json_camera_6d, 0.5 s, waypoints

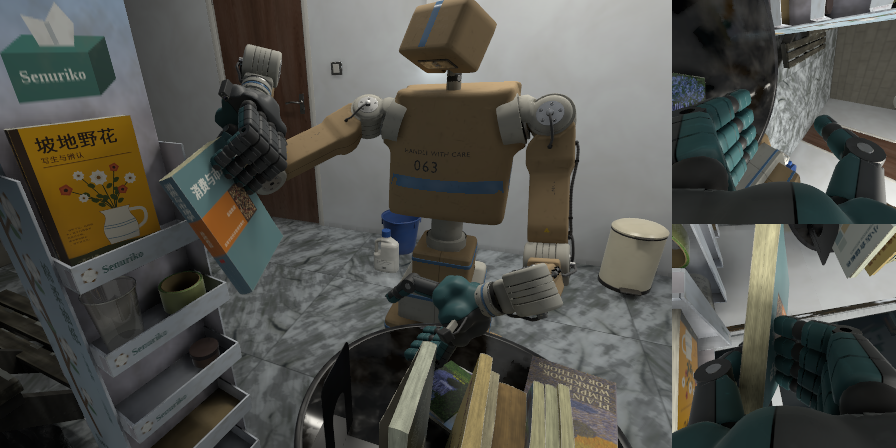R -175 -84 644, -9 90 -42, 89 -12 -44, 21, tips 0 -49 184, 43 -3 169, 14 -3 169, -14 -3 169, -43 -3 169. L 160 205 791, -60 37 71, -51 -86 2, 89, tips 0 59 181, 43 -56 184, 14 -56 184, -14 -56 184, -43 -56 184. Camera 1278, -6 -91 -40
{"right": {"position": [-0.175, -0.084, 0.644], "rotation": [0.448, 0.414, 0.792, 0.890, -0.118, -0.441], "gripper": 0.021, "thumb": [0.000, -0.049, 0.184], "index": [0.043, -0.003, 0.169], "middle": [0.014, -0.003, 0.169], "ring": [-0.014, -0.003, 0.169], "little": [-0.043, -0.003, 0.169]}, "left": {"position": [0.160, 0.205, 0.791], "rotation": [-0.619, 0.349, -0.704, -0.505, -0.863, 0.016], "gripper": 0.089, "thumb": [0.000, 0.059, 0.181], "index": [0.043, -0.056, 0.184], "middle": [0.014, -0.056, 0.184], "ring": [-0.014, -0.056, 0.184], "little": [-0.043, -0.056, 0.184]}}

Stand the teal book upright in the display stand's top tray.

{"right": {"position": [-0.279, -0.189, 0.597], "rotation": [0.307, 0.618, 0.724, 0.781, 0.270, -0.563], "gripper": 0.007, "thumb": [0.000, -0.026, 0.182], "index": [0.043, -0.009, 0.165], "middle": [0.014, -0.009, 0.165], "ring": [-0.014, -0.009, 0.165], "little": [-0.043, -0.009, 0.165]}, "left": {"position": [0.161, 0.205, 0.791], "rotation": [-0.619, 0.349, -0.704, -0.505, -0.863, 0.016], "gripper": 0.090, "thumb": [0.000, 0.060, 0.181], "index": [0.043, -0.056, 0.184], "middle": [0.014, -0.056, 0.184], "ring": [-0.014, -0.056, 0.184], "little": [-0.043, -0.056, 0.184]}}
